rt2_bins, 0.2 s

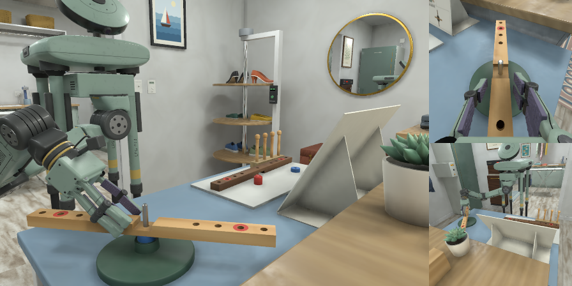R 764 -190 84, 58 48 -66, 64 -77 0, 52. Base. Camera 1254 -393 315, -74 64 -19, 65 76 0

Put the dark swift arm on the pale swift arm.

0 120 124 143 128 128 129 145 128 128 128
